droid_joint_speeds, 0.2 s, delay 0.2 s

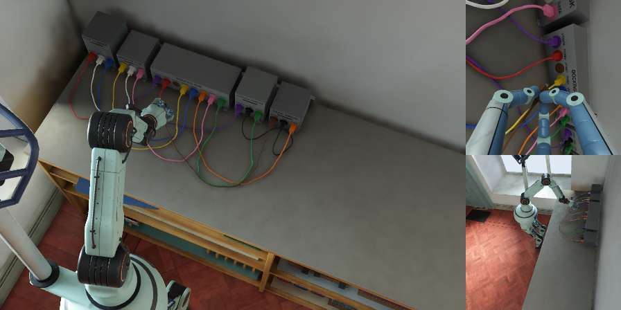R joints -15 38 114 13 -31 38, 609 143 908, 78 10 -62, 52 -66 54, 5, tips 0 -14 145, 2 1 139, -13 9 146. Torso joints 286. Base. Camera -199 -447 2512, 40 15 -90, 36 -93 0

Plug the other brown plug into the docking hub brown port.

[-0.13, 0.40, -0.66, 1.06, -0.11, -0.61, 0.91, 0.000, 0.000, 0.000, 0.005, 0.005, 0.010, 0.000, -0.005, 0.000, 0.000, 0.000, 0.000, 0.00]
